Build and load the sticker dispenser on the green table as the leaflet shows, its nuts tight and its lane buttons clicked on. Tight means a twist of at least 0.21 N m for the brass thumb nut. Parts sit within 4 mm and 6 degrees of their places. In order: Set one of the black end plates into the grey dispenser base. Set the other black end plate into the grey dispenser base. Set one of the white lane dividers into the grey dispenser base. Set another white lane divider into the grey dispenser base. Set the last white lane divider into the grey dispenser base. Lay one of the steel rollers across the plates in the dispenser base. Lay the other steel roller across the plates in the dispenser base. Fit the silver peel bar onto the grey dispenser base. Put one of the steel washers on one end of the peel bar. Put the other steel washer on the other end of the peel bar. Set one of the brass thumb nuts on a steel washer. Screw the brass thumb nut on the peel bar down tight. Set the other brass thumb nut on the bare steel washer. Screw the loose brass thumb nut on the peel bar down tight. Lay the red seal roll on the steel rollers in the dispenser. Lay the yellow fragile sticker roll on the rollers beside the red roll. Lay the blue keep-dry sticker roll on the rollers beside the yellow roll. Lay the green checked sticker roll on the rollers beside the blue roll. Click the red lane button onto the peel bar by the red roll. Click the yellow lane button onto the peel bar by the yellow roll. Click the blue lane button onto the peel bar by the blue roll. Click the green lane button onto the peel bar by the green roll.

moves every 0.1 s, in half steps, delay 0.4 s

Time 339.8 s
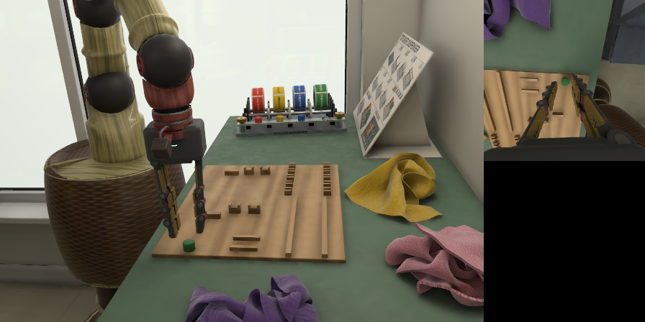C521 R467594429500600500400500506032e427469509

R500498506
hold
hold
hold
hold
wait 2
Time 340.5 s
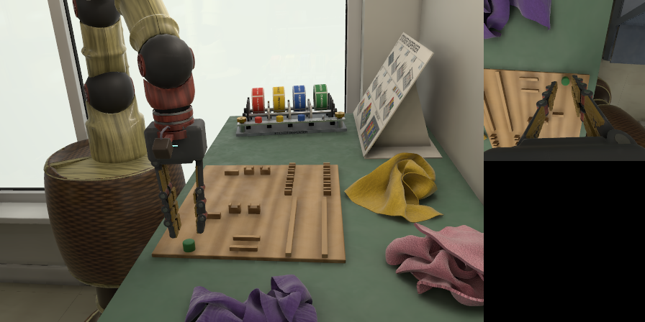C521 R467595430500600500400500506032e427469510

R498504504
R496512504500502500500
R496528506
R496536504
R498534504
R498520502
hold
R498500504
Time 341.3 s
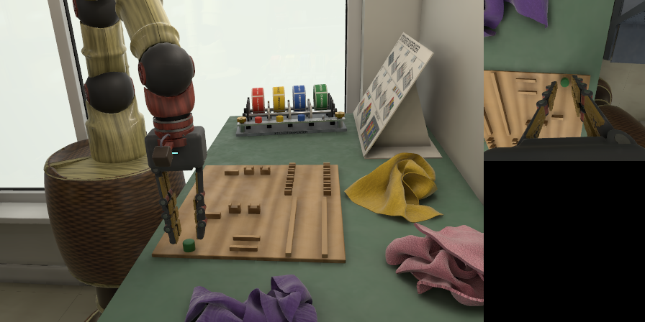C521 R467600430500600500400500507032e428471508

hold
hold
R500496500500500500468
hold
hold
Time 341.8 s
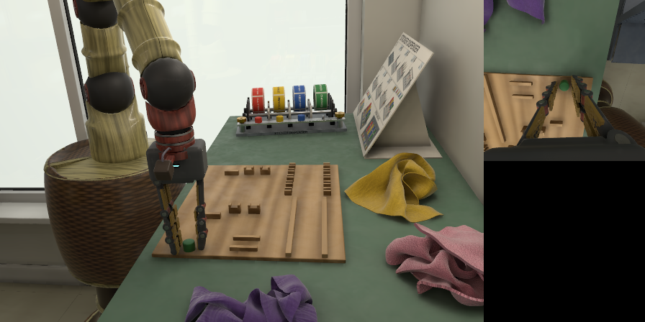C521 R466604430500600500400500507032e429472507

R498496504
hold
hold
hold
hold
hold
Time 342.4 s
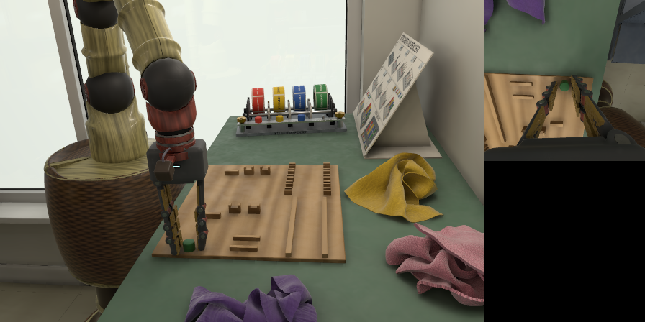C521 R467604430500600500400500507030e429472506

hold
R500494502
R500482504
R502468508
R512454529
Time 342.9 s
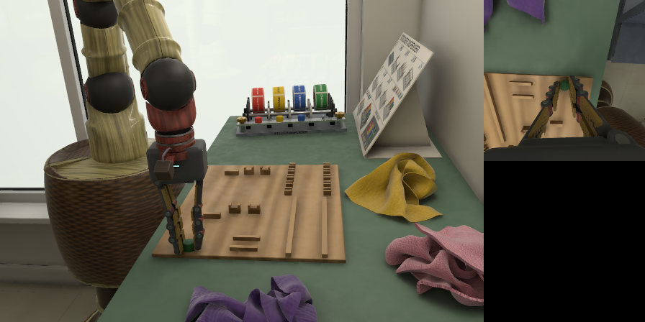C521 R467604430500600500400500507020e429472506

R525450551
R540460578
R549478597
R552488603
R552488603
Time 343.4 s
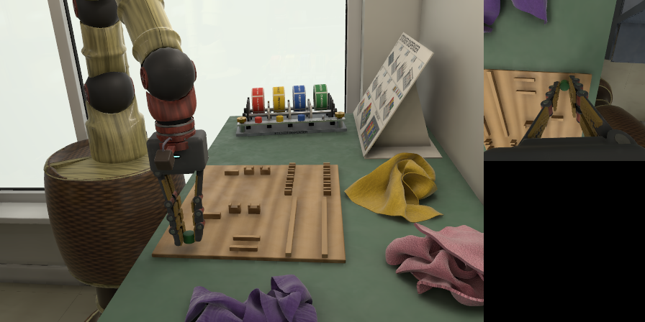C521 R468599432500600500400500507020e428470510

R552488603
R552488603
R552488603
R552488603
R554488603
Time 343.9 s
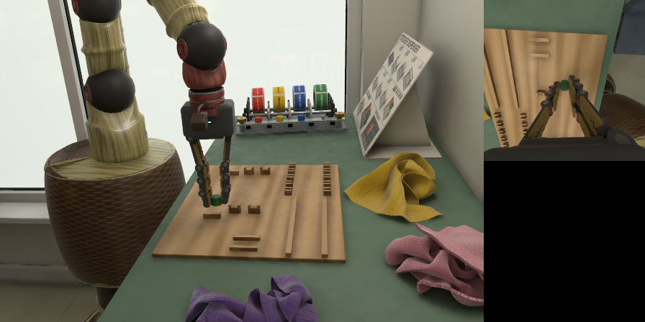C521 R480593455500600499400500507020e428463525

R554488603
R554488603
R552488603
R554486603
R554486603
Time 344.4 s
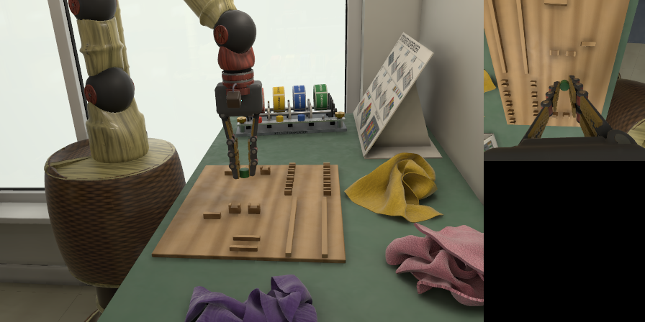C521 R496590484500600499400500507020e429460539

R555488601
R555488601
R555488601
R555488601
R553488601
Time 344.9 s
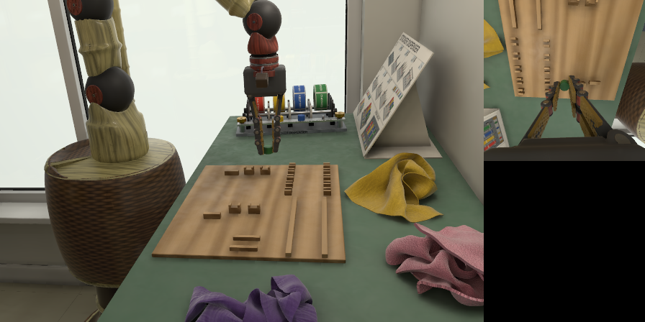C521 R508588509500600499400500507020e430459546

R555488601
R555488601
R555488601502498498500
R555488601
R555486601
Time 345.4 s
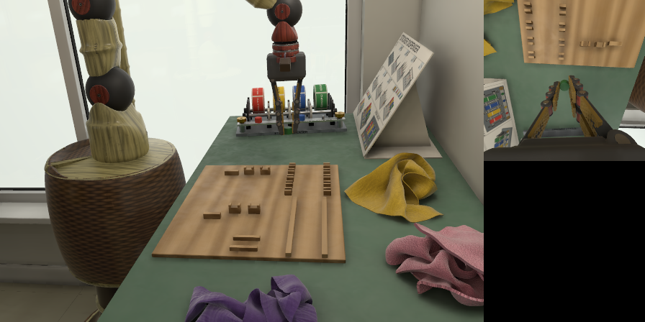C521 R524585538500600499400500507020e437460554

R555488601
R555488599
R555488599
R553488597
R545500587
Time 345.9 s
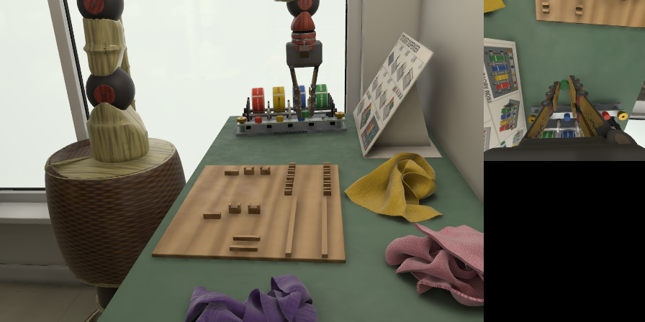C521 R538582564500600499400500506020e447463562

R536510568
R520522539
R509526517
R500518502
hold
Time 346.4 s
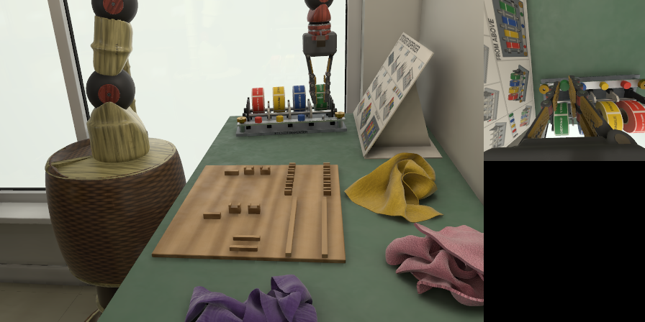C521 R551582589500600499400500506020e458468571

hold
hold
hold
hold
R498496496
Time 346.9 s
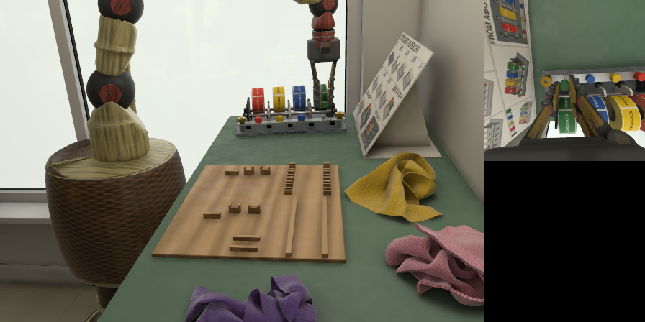C521 R553586593501600500400501506020e460470572

hold
R496496496
hold
hold
hold
hold
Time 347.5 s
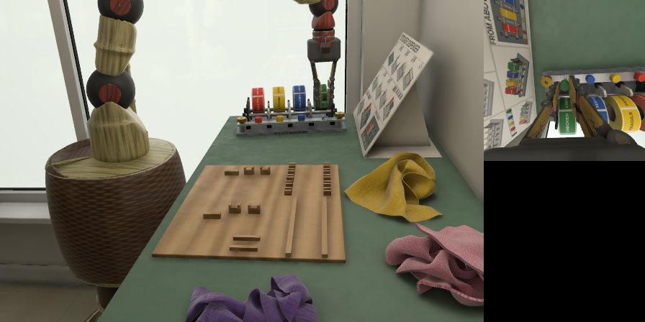C521 R554586592500600500400500506020e460470572

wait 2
R498504500
R496514500
R494526502500498502500
R494530502
R496526502
R498518500
R496512498
R496510498
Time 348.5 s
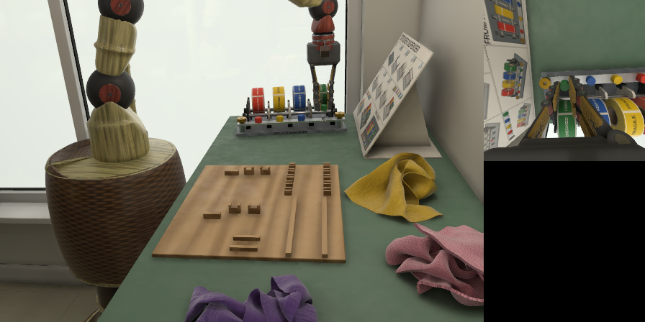C521 R553590593499600500400499505020e462472572

R498506498
hold
hold
R498504498
R498510498
